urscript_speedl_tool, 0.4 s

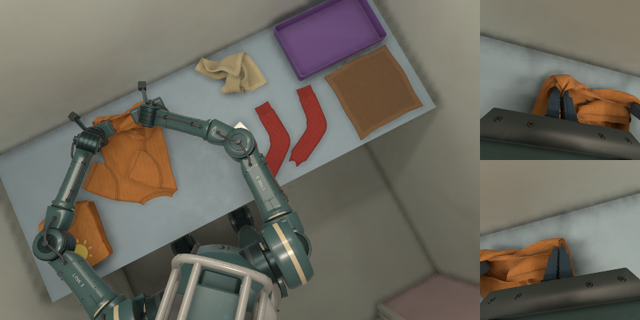R -326 1217 355, -28 88 38, 89 8 46, 2. L -480 1213 279, -17 88 44, 89 -5 45, 4. Base. Camera 2061, 0 99 13, 100 0 0

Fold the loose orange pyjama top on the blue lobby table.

speedl(in_tool([-0.007, 0.000, 0.021, 0.00, 0.00, 0.00]), a=5) # right
rq_move(255) # right
speedl(in_tool([-0.009, -0.016, 0.025, 0.00, 0.00, 0.00]), a=5) # left
rq_move(249) # left
set_base([0.000, 0.000, 0.000])
